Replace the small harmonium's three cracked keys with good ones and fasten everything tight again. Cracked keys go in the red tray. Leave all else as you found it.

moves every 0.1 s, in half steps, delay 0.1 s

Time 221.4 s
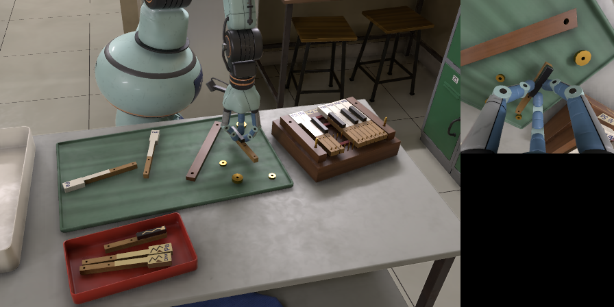C540 R512696504500600500589500545015t500487648i514509647m487509647e496563555

R572442502502500502500
R580442503502500502500
R584446504
R584448504502502500500
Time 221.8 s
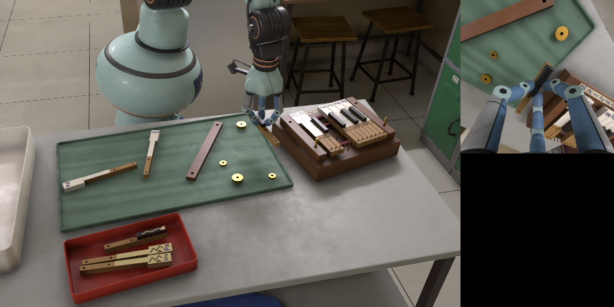C540 R528683504498600501590501545015t500487648i514509647m487509647e499561561

R589458502
R594472503504500501500
R596490503504500503500
R597502501
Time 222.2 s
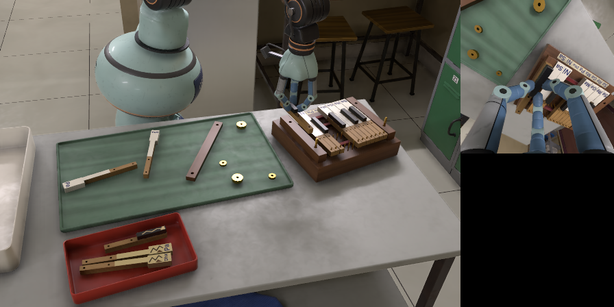C540 R548675505497600503590501544014t500487648i514509647m487509647e506565560

R589510502502502500500
R572514504
R556516504
R536514501
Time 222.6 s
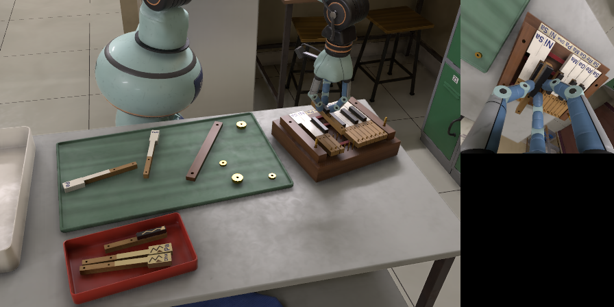C540 R565677506496600504590502543014t500487648i514509647m487509647e514572558

R516508500500500500500
R504502499
hold
hold
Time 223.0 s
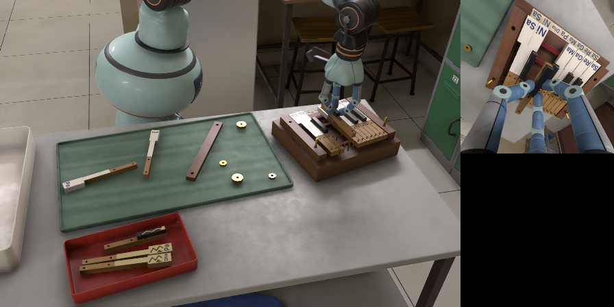C540 R570679506496600504590502543014t500487648i514509647m487509647e517576557

hold
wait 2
R500514500500500498500
R498524502
R498516502
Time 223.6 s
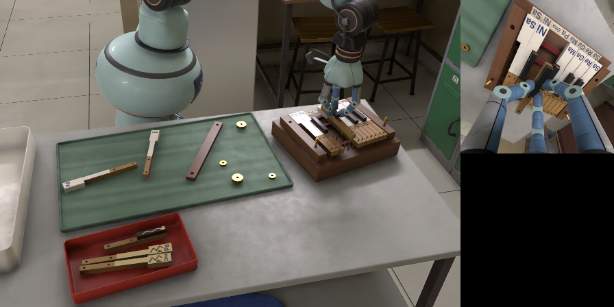C540 R569682506496600504590501543014t500487648i514509647m487509647e517576556

R500504500
hold
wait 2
R500508500
R500516500
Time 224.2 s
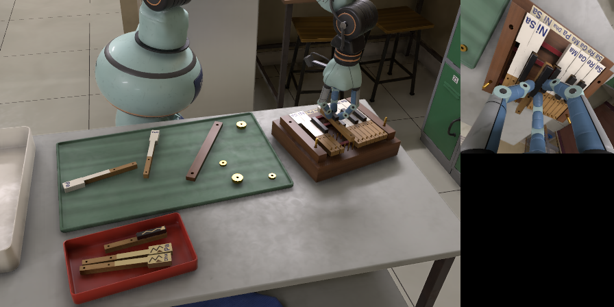C540 R569682506497600504590501543014t500487648i514509647m487509647e517576556

R502518500
R502514498
R500508500
hold
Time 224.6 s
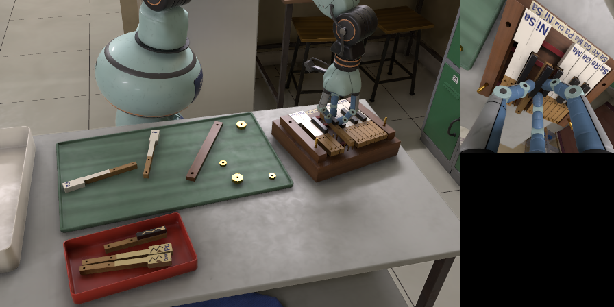C540 R569686506497600504590501543014t500487648i514509647m487509647e518578555

R500500500
hold
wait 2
R500504500498502498500
R500510500496502497500
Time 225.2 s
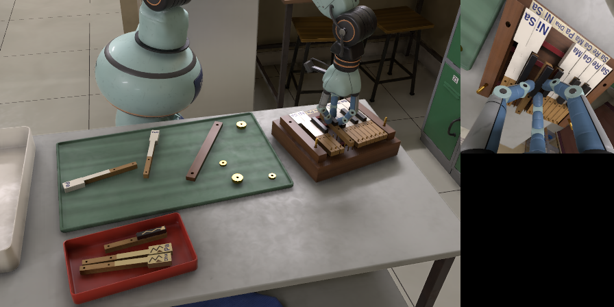C540 R570686506497600504590501543014t500487648i514509647m487509647e518578555

R498512502494500497500
R500510502494498497500
R500504502496500497500
R500502500
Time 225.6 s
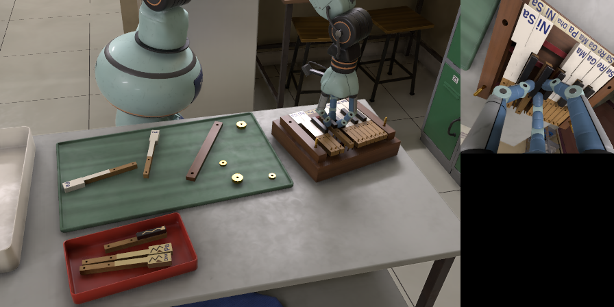C540 R569688506499600500590501543014t500487648i514509647m487509647e518577556

hold
hold
hold
Rt500501500i500499500m500499500
Rt500501500i499500500m501500500
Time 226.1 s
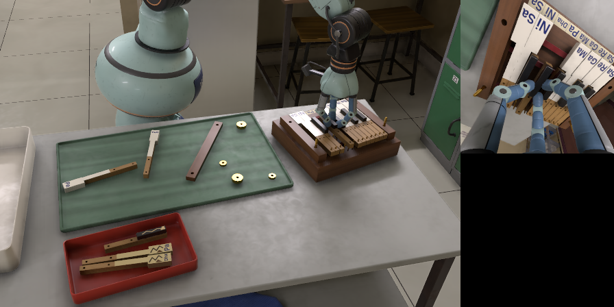C540 R569688506499600500591501543015t500486648i514509647m487509647e518577556

Rt500498500i502501500m498501500
Rt500497499i504502499m496502499
Rt500494498i505502499m495501499
Ri504501499
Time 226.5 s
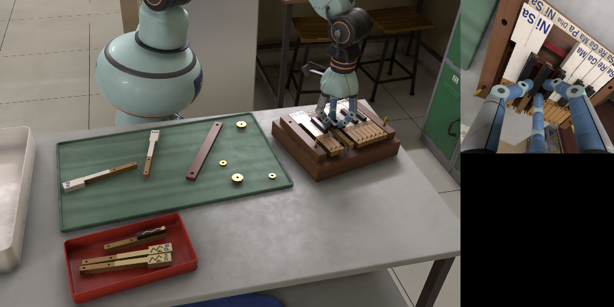C540 R569688506499600500591501543021t500483648i516511647m485511647e518577556

Rt500498499i500499500m499499500
hold
Rm501499500
Rt500499501i499499500m501499500
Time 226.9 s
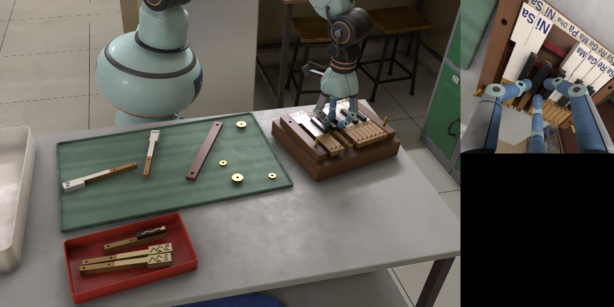C540 R569688506499600500591501543024t500481646i518510647m482511647e518577556

hold
hold
hold
R500488500t500485500i510506500m490506500
R498474500t500480500i513507500m487507500
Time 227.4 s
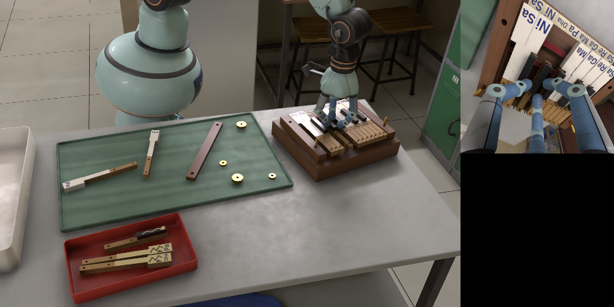C540 R569688506499600500591501543023t500481646i517510647m483510647e518576557

R490472497500508500500t500482500i511506500m489506500
R478476495500516500500t500494500
R467488493500526500500t500502500
R459496490500534500500t500504500
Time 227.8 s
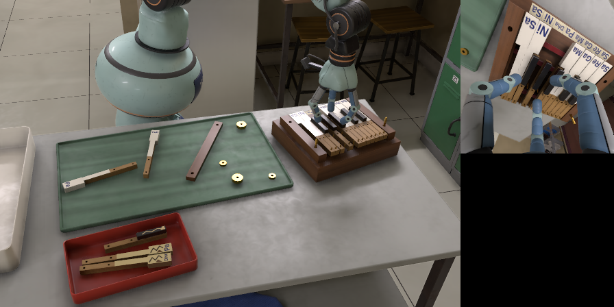C540 R566683505499600500594501535053t500462647i529517647m471517647e514573558

R457502488500538500500
R455502488500538500500
R455500490500538500500
R453500489500538500500
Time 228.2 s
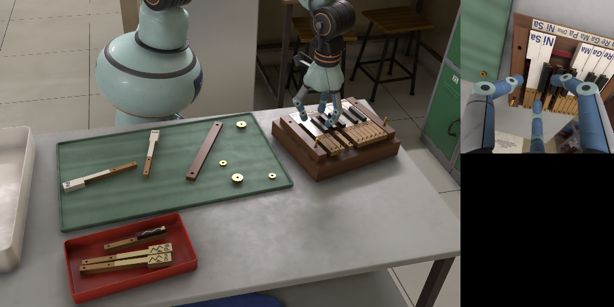C540 R558683503500600500599500511052t500465647i529517647m471517647e511570557

R455502490500536502500
R455502488500538502500
R455502488500538500500
R455504490500538500500
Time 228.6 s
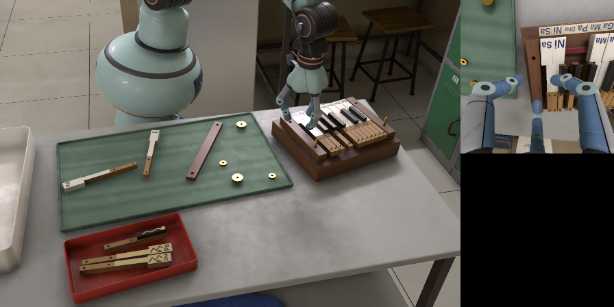C540 R546683500499600500597500478052t500466647i529517647m471517647e506567557

R455504490500538500500
R455504490500538500500
R455504490500536500500
R455504490500536502500
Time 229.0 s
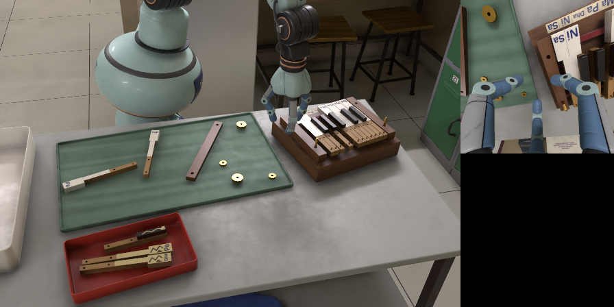C540 R536684498500600500587500450052t500466647i529517647m471517647e502565556

R455506490500536502500
R455506488500538500500
R455504488500538500500
R455504490500538500500
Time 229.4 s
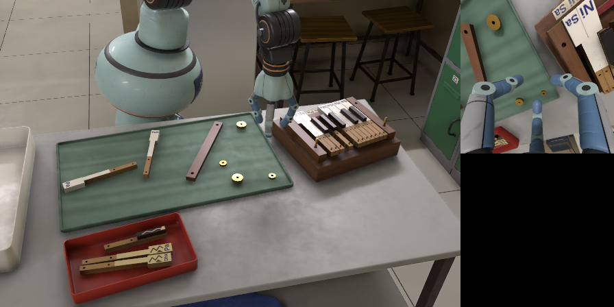C540 R528685496500600500572500431052t500466647i529517647m471517647e499564555

R455504490500538500500
R455504490500536502500
R455506490500536502500
R455506490500538500500
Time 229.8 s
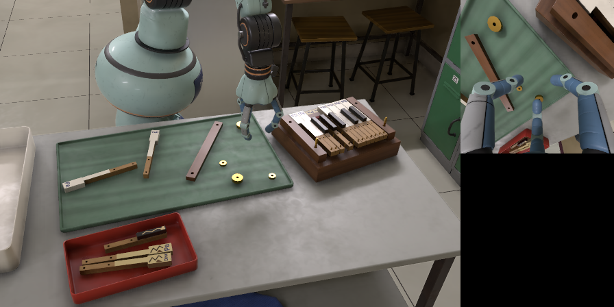C540 R516686493500600500546501411052t500466647i529517647m471517647e494563553

R455504488500538500500
R455504488500538500500
R455506490500538500500
R455506490500536502500
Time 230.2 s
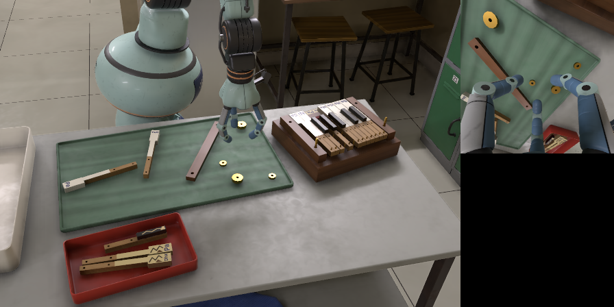C540 R507687491500600501522501402052t500466647i529517647m471517647e491563551

R457504490500536502500
R455504490498538500500
R455504490498538500500
R455504490500536500500
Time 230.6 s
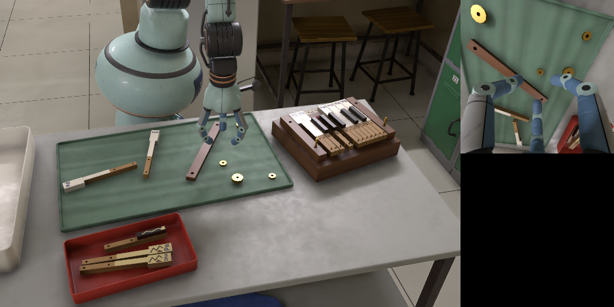C540 R496688489500600500490500401052t500466647i529517647m471517647e487563549

R455506488500538500500
R455506488500538502500
R455504490500536502500
R455504490500536500500
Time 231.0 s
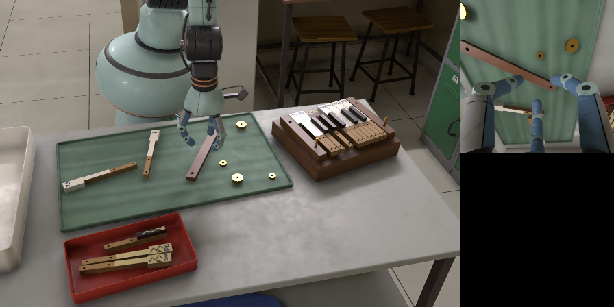C540 R486689486500600500462500408052t500466647i529517647m471517647e482563546

R455506490500538500500
R455504488500538500500
R455504488500536500500
R455506490500536502500
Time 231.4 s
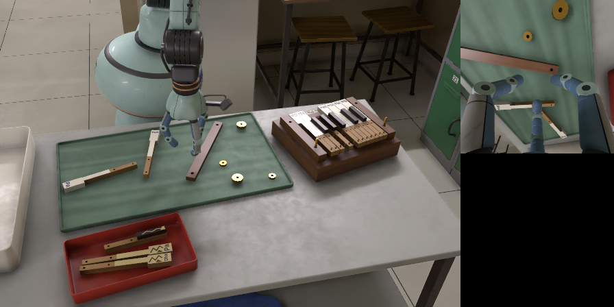C540 R477690484500600500440500420052t500466647i529517647m471517647e479564544

R455506490500538502500
R457504490500538500500
R457504490500536500500
R455506490500538500500
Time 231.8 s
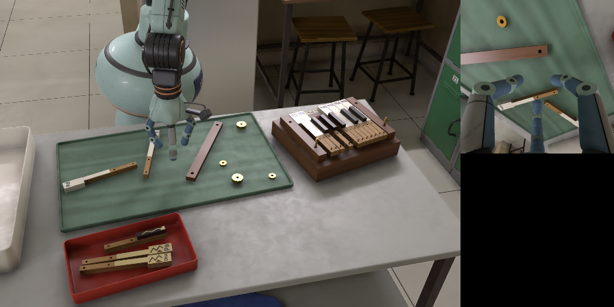C540 R466691481500600500417500444052t500466647i529517647m471517647e473565540

R455504490500536500500
R455504488500536502500
R455506490500538502500
R455506490500538500500
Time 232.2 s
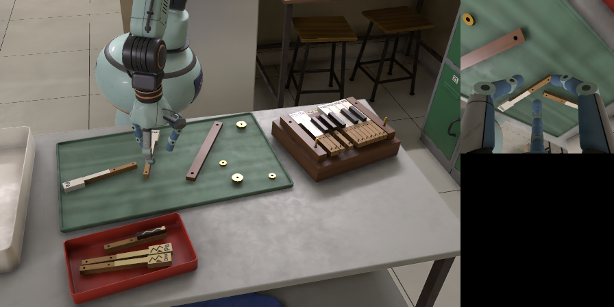C540 R457692479500600501406500466052t500466647i529517647m471517647e469566538

R455504488498536500500
R455504490498538502500
R455504490500538502500
R455504488500538500500
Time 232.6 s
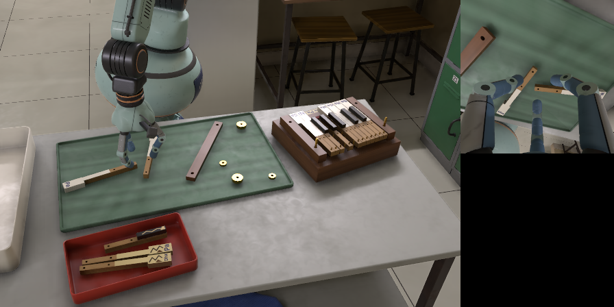C540 R447694477500600500400500494052t500466647i529517647m471517647e464568536

R455506488500536500500
R455506490500538500500
R455504490500538500500
R455504490500536500500
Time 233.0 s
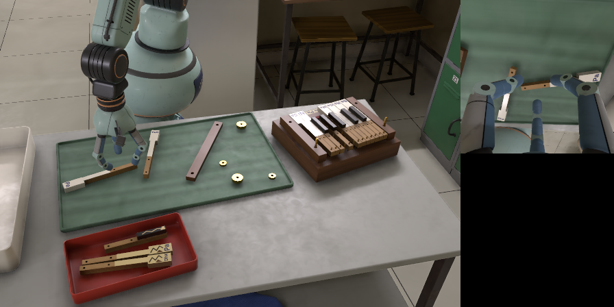C540 R437695475500600500403500523052t500466647i529517647m471517647e458570533

R455504488500536502500
R455506488500538502500
R455506490500538500500
R455504490500536500500
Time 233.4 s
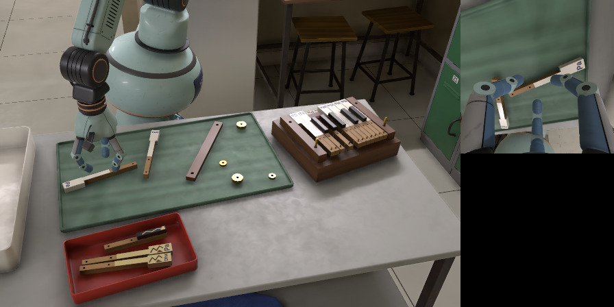C540 R426696472500600500415500553052t500466647i529517647m471517647e451574530

R455504490500536500500
R455504488498538502500
R457506490500538502500
R457504490500536500500
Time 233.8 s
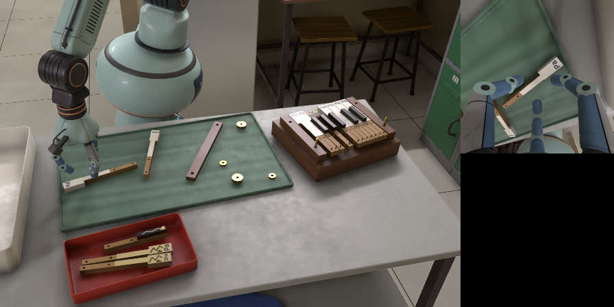C540 R417697470500600500432500573052t500466647i529517647m471517647e446576529

R461504491500532500500
R467504491500526500500
R482502496500514500500
R496500499
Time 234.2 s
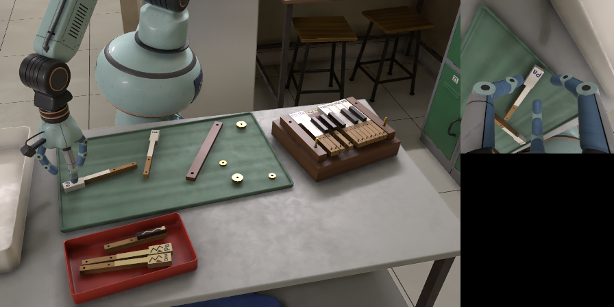C540 R409698468500600500451500587052t500466647i529517647m471517647e441579527

hold
hold
Rt500497500i496498501m504497501
Rm503498501
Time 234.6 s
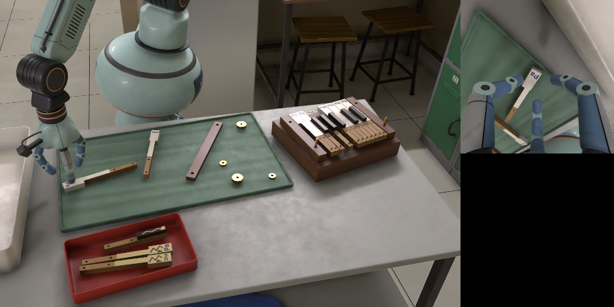C540 R408698468500600500453500588052t500466647i529517647m471517647e441579527

Rm504498501
Ri496498501m504498501
Ri496498501m504498501
Ri496498500m505497500
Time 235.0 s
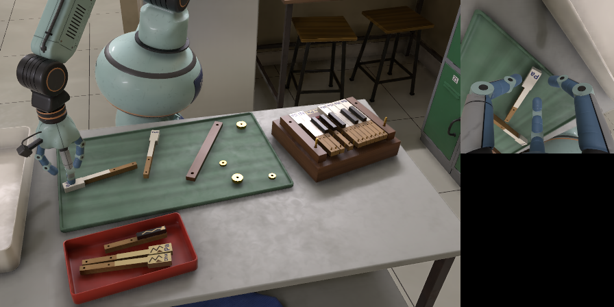C540 R408698468500600500453500588046t500463647i524514648m476514649e441579527

Ri495497499m506497499
Ri494497499m506497499
Ri495497499m506497499
Ri495497499m506497499
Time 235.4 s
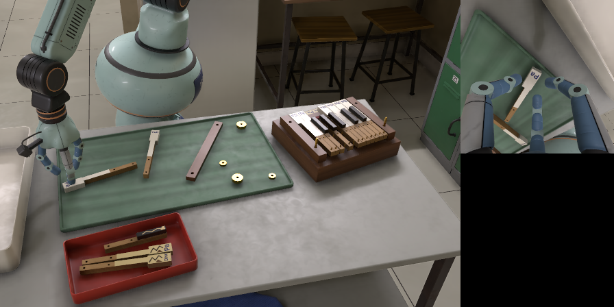C540 R408698468500600500453500588038t500463647i519511648m482511648e441579527

Ri495497499m504497499
hold
R500502500
R499516504500502500500
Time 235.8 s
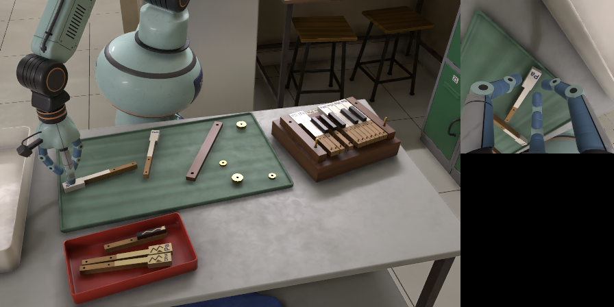C540 R408698468500600500453500588030t500463647i514508647m486508647e441580527

R499530506
R499530504
R500524502
R500518500
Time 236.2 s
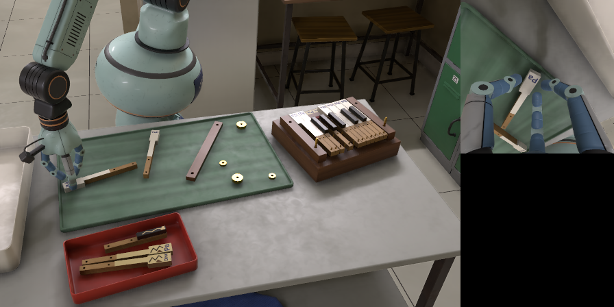C540 R408703469500600500453500588030t500463647i513508646m486508647e440582525

R500514498
R500508500
hold
hold
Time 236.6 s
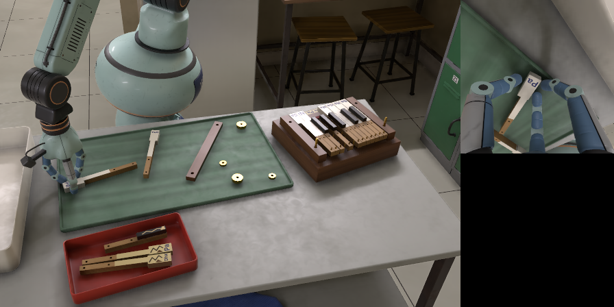C540 R408706469500600500453500588030t500463647i513508646m486508647e439583524

hold
Rt500513500
hold
Rt500510500
Rt500505499
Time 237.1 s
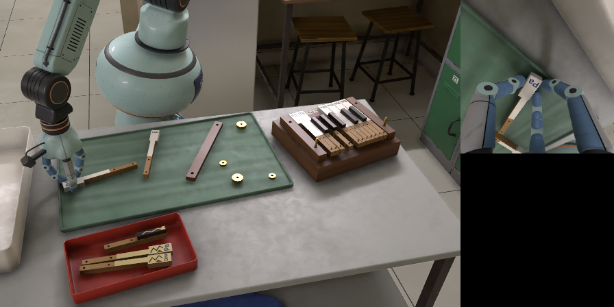C540 R408706469500600500453500588024t500472647i513508647m486508647e439583524

Rt500507498i500498500m501499499
Rt500508498
Rt500510498i500496500
Rt500510497i500495499m501496499
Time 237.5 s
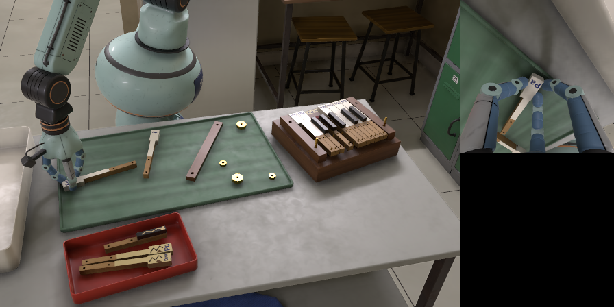C540 R408706469500600500453500588022t500475647i514509647m487509647e439583524

Ri500493499m501494499
hold
hold
R500492500
R500480500
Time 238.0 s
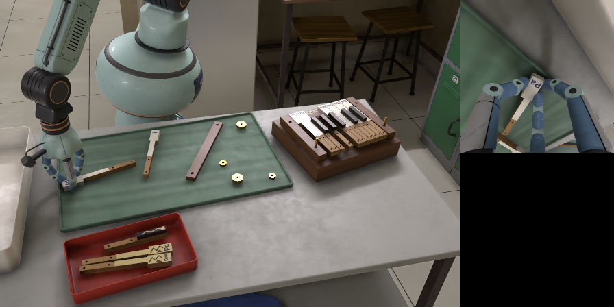C540 R408706469500600500453500588022t500476647i514509647m487509647e439583524

R502466500
R506456501
R515454506500490500500
R525458509500480500500
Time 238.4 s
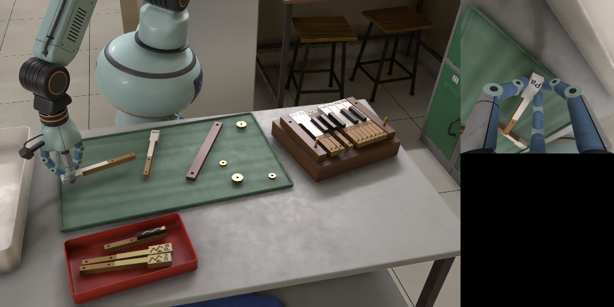C540 R409699469500600500453500588022t500476647i514509647m487509647e441579527

R531470510500472500500
R535482513502466500500
R539488513502464500500
R542492514502462500500
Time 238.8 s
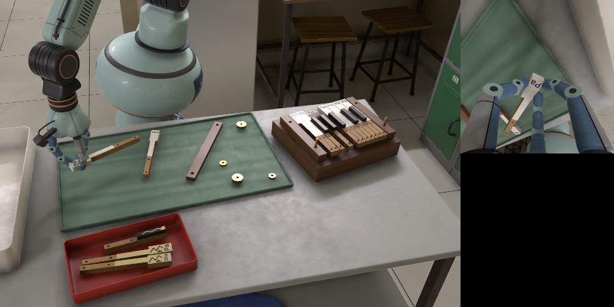C540 R416692472500600500434499575022t500476647i514509647m487509647e447572532

R542494516502462500500
R544492516500462500500
R544494516500464498500
R542494516502464498500
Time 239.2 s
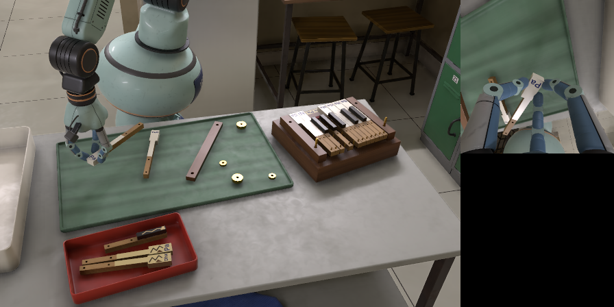C540 R426690475499600500415499552022t500476647i514509647m487509647e453569535

R542494514502464500500
R542492514502464500500
R542492516502464498500
R542494516500462498500
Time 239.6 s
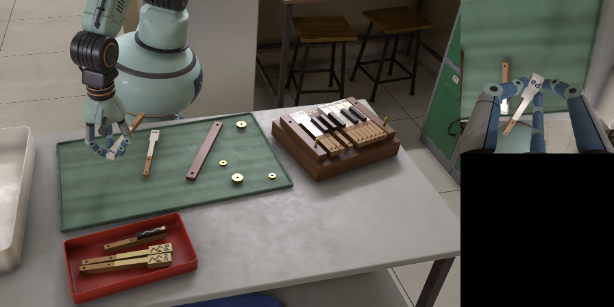C540 R434689478499600502405498530022t500476647i514509647m487509647e458566537

R544494516500462500500
R544492514502464500500
R542494514502464498500
R542494514502464498500
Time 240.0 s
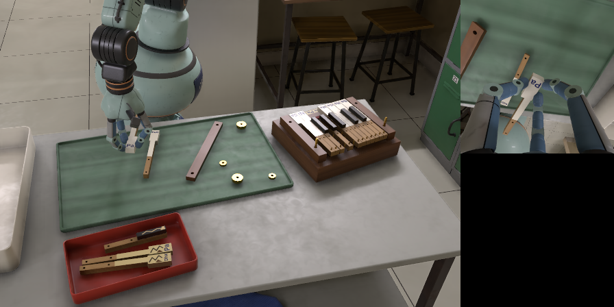C540 R445687482498600502400499498022t500476647i514509647m487509647e464563541

R542494516502464498500
R544492516502462498500
R542492516502462500500
R542494516502464500500
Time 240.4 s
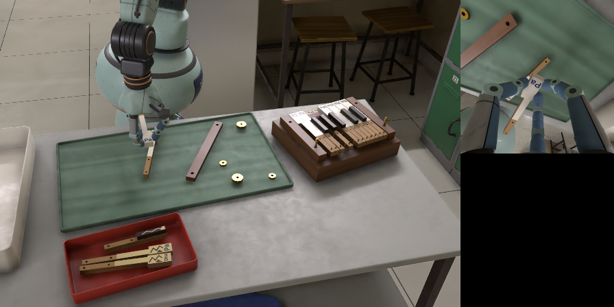C540 R453686485499600503404499473022t500476647i514509647m487509647e468562544

R542494514500464498500
R542494516502464498500
R542492516502464498500
R542492514502464498500
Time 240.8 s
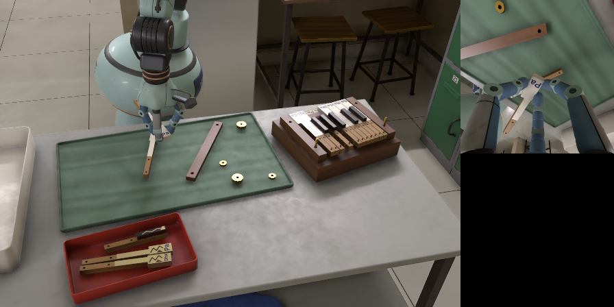C540 R463684488498600503415500447022t500476647i514509647m487509647e473560547

R544494516502462498500
R544494516502462498500
R542492514500464498500
R542492514500464498500
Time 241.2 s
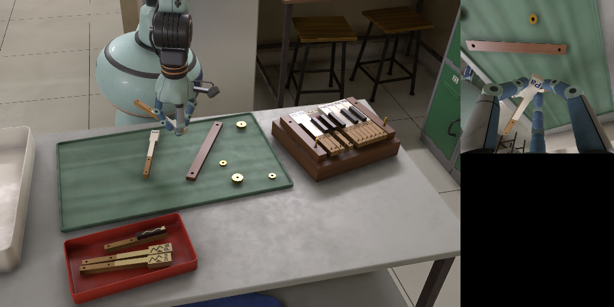C540 R474683492498600504436502423022t500476647i514509647m487509647e478558552

R542494516502464498500
R542494516502464498500
R542494516502464498500
R542494516502462498500
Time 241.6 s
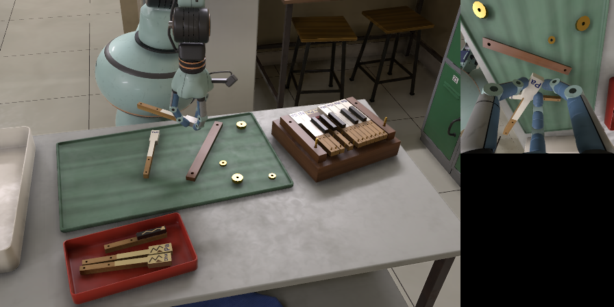C540 R482681495498600504457503410022t500476647i514509647m487509647e481557555

R542492514502462498500
R542492514502464498500
R542494516502464498500
R542494516502464498500
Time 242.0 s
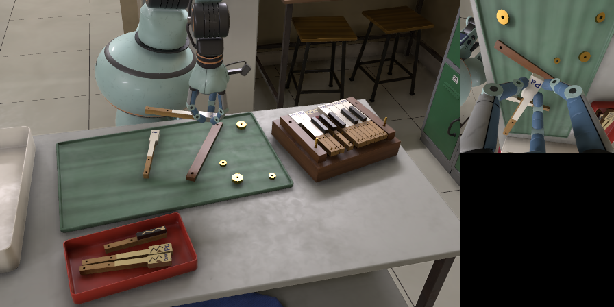C540 R492680498497600505484504401022t500476647i514509647m487509647e484556558

R544492514502462498500
R544492514502462498500
R542494516502464498500
R542494516502464498500
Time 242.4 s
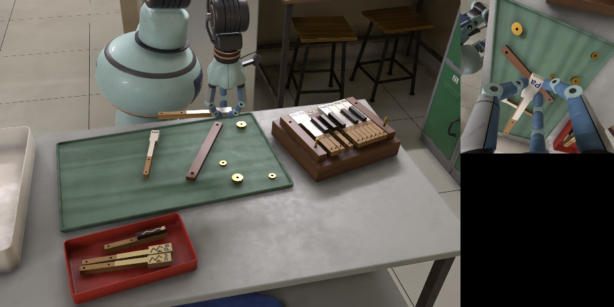C540 R501678502497600505513506401022t500476647i514509647m487509647e487556561

R542492514502464498500
R542492514502464498500
R542494516503464496500
R542494516503464496500
